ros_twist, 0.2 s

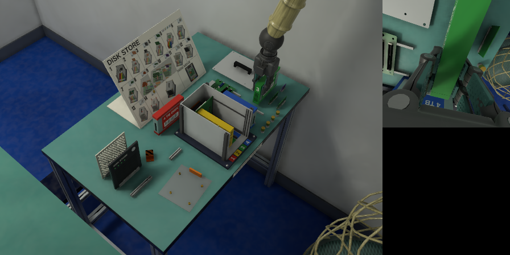R 534 -512 97, 1 0 -100, -84 54 -1, 26. Base. Camera 699 627 1187, 6 -63 -77, -99 -10 0

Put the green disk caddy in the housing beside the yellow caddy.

twist: {linear: {x: -0.008, y: 0.106, z: 0.189}, angular: {x: 0.00, y: -0.01, z: 0.56}}
gripper: {position: 0.000}
cmd_vel: {linear: {x: 0.000, y: 0.000}, angular: {z: 0.00}}
